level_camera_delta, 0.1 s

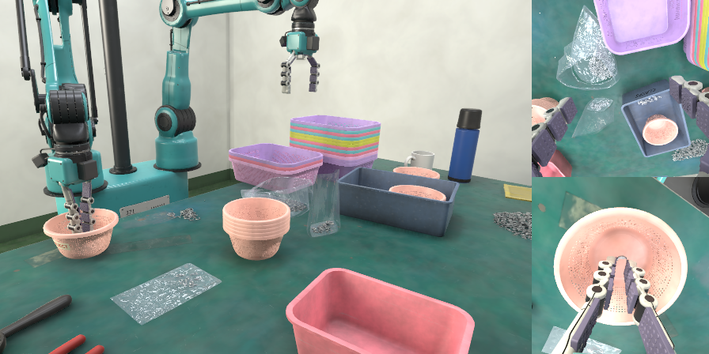R -387 340 732, 0 100 -1, 42 1 91, 13. L 101 71 1100, 0 100 0, 67 0 75, 116. Camera 1143, 1 29 96, 100 -2 0

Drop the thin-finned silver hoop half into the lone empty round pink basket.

R500516500500500500499 L500500500
